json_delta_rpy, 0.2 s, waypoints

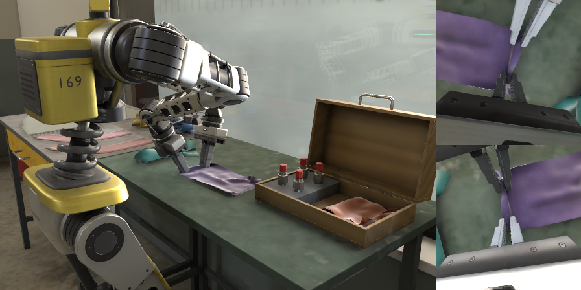R 327 134 777, 44 -5 -90, 0 -100 6, 10. L 408 130 776, -29 -6 -95, 0 100 -6, 11. Base. Camera -343 -896 1207, 59 76 -28, 78 -62 -1

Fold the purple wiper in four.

{"right": {"position": {"x": 0.6, "y": -4.5, "z": -2.5}, "rotation": {"roll": -0.2, "pitch": -0.2, "yaw": -0.1}, "grip": 0.05}, "left": {"position": {"x": -0.8, "y": -3.1, "z": -2.0}, "rotation": {"roll": 0.0, "pitch": 0.2, "yaw": 0.0}, "grip": 0.05}, "base": {"forward": -0.5, "left": -0.1, "turn_left": 0.0}}
